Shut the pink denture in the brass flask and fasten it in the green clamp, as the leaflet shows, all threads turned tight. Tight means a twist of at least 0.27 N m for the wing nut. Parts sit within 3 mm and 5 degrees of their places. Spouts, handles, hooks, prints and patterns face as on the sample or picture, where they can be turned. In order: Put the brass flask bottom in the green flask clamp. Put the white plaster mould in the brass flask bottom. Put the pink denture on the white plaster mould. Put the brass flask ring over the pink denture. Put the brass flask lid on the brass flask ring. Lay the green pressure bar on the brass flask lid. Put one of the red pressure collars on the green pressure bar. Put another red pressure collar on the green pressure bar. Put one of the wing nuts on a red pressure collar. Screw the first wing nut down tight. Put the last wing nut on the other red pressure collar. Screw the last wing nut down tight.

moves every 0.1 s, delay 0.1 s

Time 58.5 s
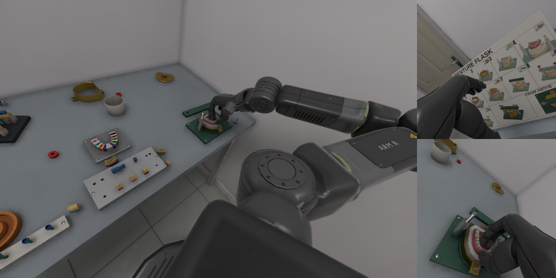C549 R524599358495600507439492579010t514534622i524559625m507560624r490542557l478541551e608537298 L387560189471594518580534451096t515512623i521394624m504394625r487393622l472396602e457534100 E440543

Rt501486503i500502500m500502500
R501502500t501485503i500498500m500499500r500500504l500500503
R501495500t501485503m500498500l500500502
R500482500t500486503m500498500r500500502e501497494
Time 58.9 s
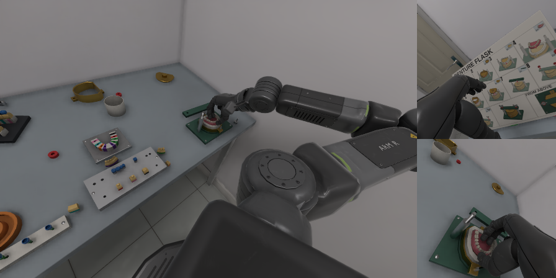C549 R524599358495600507439492579022t515530623i524566625m506566625r490540564l478539557e608537297 L387560189471594518580534451096t515512623i521394624m504394625r487393622l472396602e457534100 E440543

R500467500t500494501m500499500e501495492
R495457501501500501500t499497499i500508500m500508500l501500501e500494496
R486456502503501503500t500495498i500514500m500514500e497495505
R471467505505503506500t500489499i500517500m500518500e494500519
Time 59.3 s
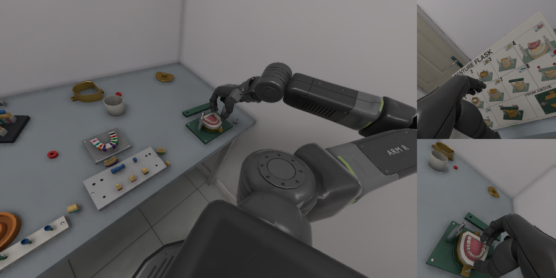C549 R524588358495600507439492579035t515517625i524567625m506567625r490540566l479539559e608535295 L387560189470594518580535451096t515512623i521394624m504394625r487393622l472396602e457534099 E440543

R456486508506504510500t500485500i500517500m500517500e489507534
R446501510506505513500t500483500i500517500m500517500e483515547
R442506510505505515500t500483499i500517500m500517500e478520552
R441506510502505514500t500487498i500516499m500516500e470520556
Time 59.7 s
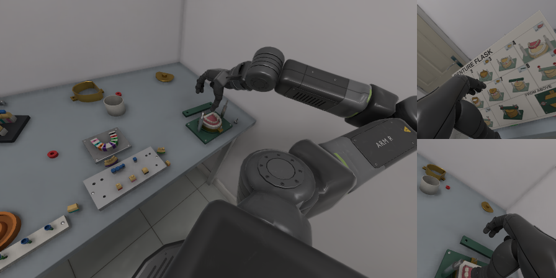C549 R509580361484598515445479581074t515501625i524590625m506590625r490540566l479539559e604537307 L387560189471594518580534451096t515512623i521394624m504394625r487393622l472396602e457534099 E440543

R440506509498505510500t506492499e459520560
R440506511496506506500t502497499e449522561
R439505511495506504500
R440505512495506503500t500501500m500501500
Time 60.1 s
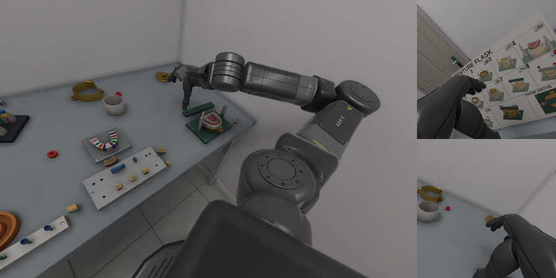C549 R485582365471595516455472585096t515487623i524606624m506605625r490540566l479539559e589545330 L388559189470594518580534451096t515512623i521394624m504394625r487393622l472396602e457534099 E440543

R440506511495505502500
R440505511495505502500
R440504510495506502500
R441504510496506502500
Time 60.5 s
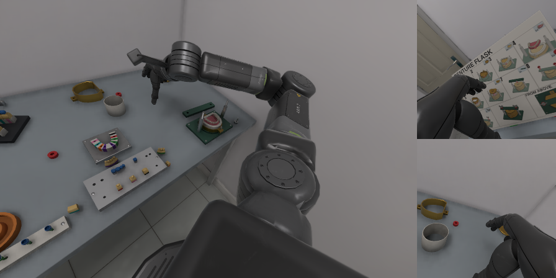C549 R461584370469594511462477590096t515488623i524606624m506606625r490540566l479539559e564554348 L387560189470594518580534451096t515512623i521394624m504394625r487393622l472396602e457534099 E440543

R441505510496506502500
R441505511496505499500e434510508
R440504511496506495500e428504503
R440503511496506490500e421499496
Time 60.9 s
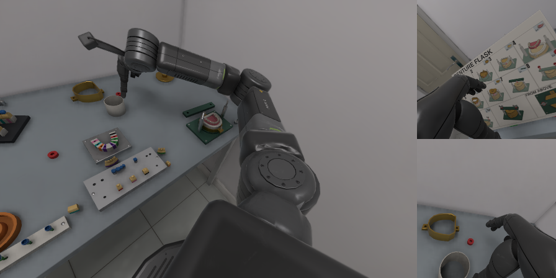C549 R438587374469595507470483594096t515488623i524606624m506606625r490540566l479539559e538561354 L387560189471594518580534451096t515512623i521394624m504394625r487393622l472396602e457534099 E440543

R441503510496506486500e416495487
R446504509496506484500e418489479
R452505508497505484500
R460507507498504486500
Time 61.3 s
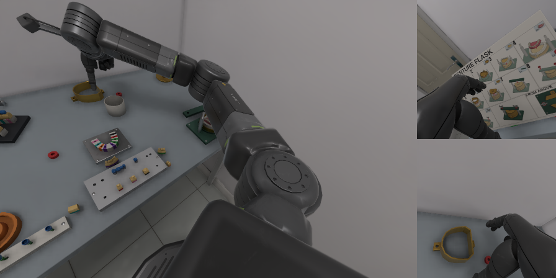C549 R415589378486599502476494597096t515488623i524606624m506606625r490540566l479539559e506559350 L387560189471594518580534451096t515512623i521394624m504394625r487393622l472396602e458534099 E440543

R475511505499502491500
R490514503500501496500
R499510503
hold
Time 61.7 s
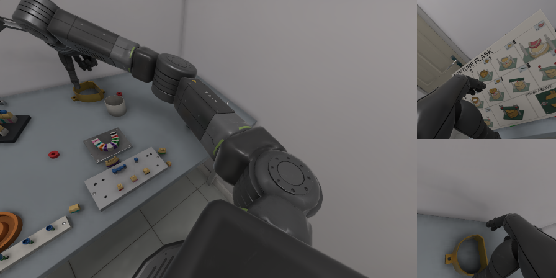C549 R404593380501600500479500598096t515488623i524606624m506606625r490540566l479539559e487556341 L388560189471594518580534451096t515512623i521394624m504394625r487393622l472396602e458534099 E440543

hold
hold
L501499500
hold
R503499500
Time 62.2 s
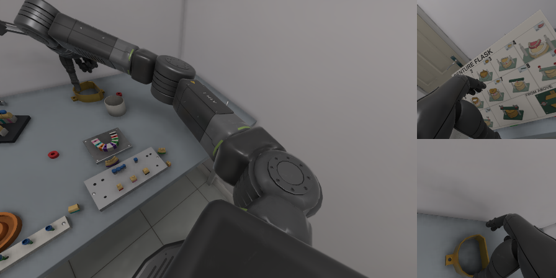C549 R404595380500600500479500598096t515488623i524606624m506606625r490540566l479539559e487557341 L388560189471594518580534451096t515512623i521394624m504394625r487393622l472396602e458534099 E440543

hold
R503499500
hold
hold
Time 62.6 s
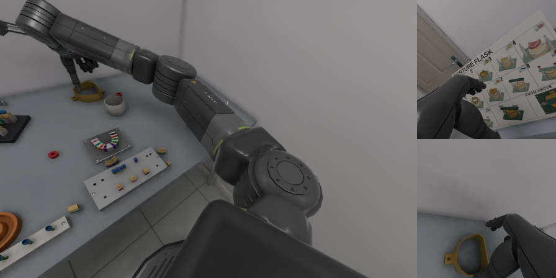C549 R404595380500600500479500598096t515488623i524606624m506606625r490540566l479539559e487557341 L388560189471594518580534451096t515512623i521394624m504394625r487393622l472396602e458534099 E440543

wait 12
R501505499t500502501i500498501m500498500
R501511499
R501517499
R501519500
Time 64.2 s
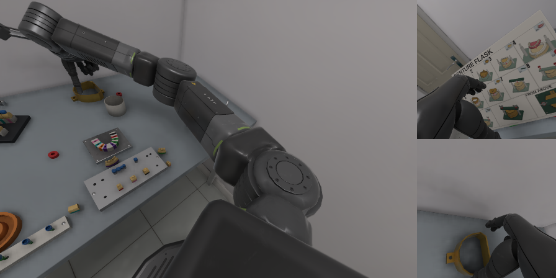C549 R404598380500600500479500598096t515490624i524604625m506604625r490540566l479539559e487558341 L388560189471594518580534451096t515512623i521394624m504394625r487393622l472396602e458534099 E440543

R501517500
R501513500
R501506500
hold
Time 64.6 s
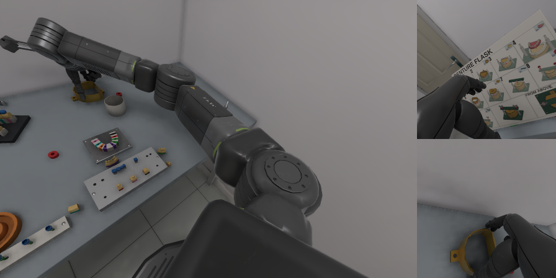C549 R404604380500600500479500598096t515490624i524604625m506604625r490540566l479539559e488562341 L388560189471594518580534451096t515512623i521394624m504394625r487393622l472396602e458534099 E440543

hold
Rt500507501i500494501m500495500
Ri500490501m500489500
Rt500506500i500496500m500495500
Rt500499500i500503500m500500499
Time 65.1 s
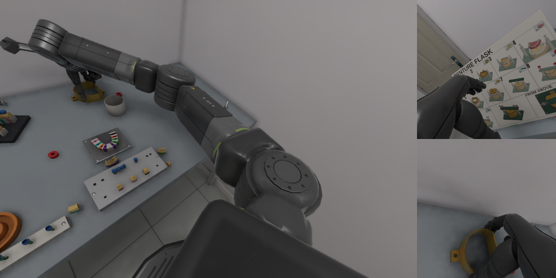C549 R404605380500600500479500598088t515494624i524597626m506597625r490540566l479539559e488562341 L388560189471594518580534451096t515512623i521394624m504394625r487393622l472396602e458534099 E440543

Rt500518502i499495501m500494500r500500499l500500499
Rt501536501i499483502m500484500r500500497l500500497
Rt502548496i499476501m500476498
Rr500500497l501500497
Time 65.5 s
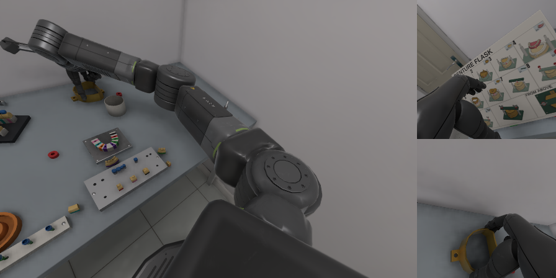C549 R404605380500600500479500598085t515498625i524597626m507597625r490540564l479539557e488562341 L388560189471594518580534451096t515512623i521394624m504394625r487393622l472396602e458534099 E440543

R501495500t502547495i499477501m499476498r500500497
R501488500l501501498
R501479500r500500497l500500498
R501472500
